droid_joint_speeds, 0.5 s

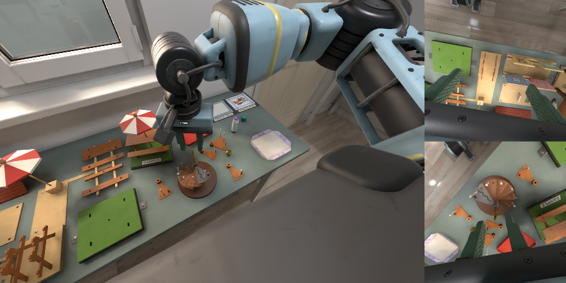R joints 133 29 -97 114 -77 85 -68, 421 -86 208, 0 0 -100, 47 88 0, 34. L joints 40 113 5 130 119 -89 38, 324 389 291, 0 0 -100, 0 100 0, 110. Torso joints 402. Base. Head -26 51. Camera 184 -33 521, 56 -27 -78, -43 -90 0

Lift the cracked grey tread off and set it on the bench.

[-0.17, -0.02, -0.13, 0.03, -0.23, -0.14, 0.04, 0.75, 0.00, 0.00, 0.00, 0.00, 0.00, 0.00, 0.00, 0.00, 0.000, 0.000, 0.000, 0.000, 0.00, 0.00]
